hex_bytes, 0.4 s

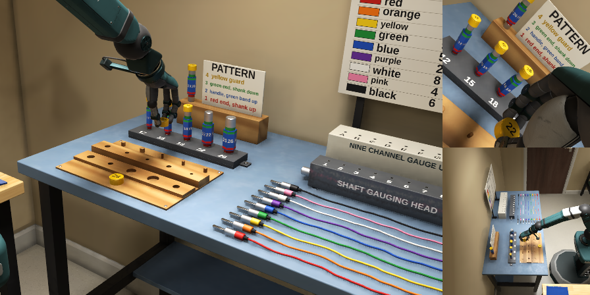R -118 393 1117, 3 100 3, 52 -4 85, 20, tips 16 28 124, 24 63 125, 7 62 125. Base. Camera 505, 2 38 92, 100 -5 0

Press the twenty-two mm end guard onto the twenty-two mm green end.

655C166BF7FE7FF8A8F2C800800800800800800800800800800800800
